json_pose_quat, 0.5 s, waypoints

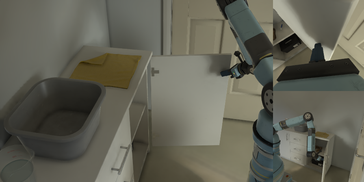R 375 -648 229, 72 -39 -58, -48 -88 0, 0. Camera 411 1043 1292, 23 -78 -58, -97 -25 -4
{"arm": {"position": [0.375, -0.648, 0.229], "rotation": [0.113, 0.860, -0.222, 0.446], "gripper": 0.000}}

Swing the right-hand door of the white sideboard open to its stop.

{"arm": {"position": [0.381, -0.682, 0.229], "rotation": [0.123, 0.857, -0.233, 0.443]}}
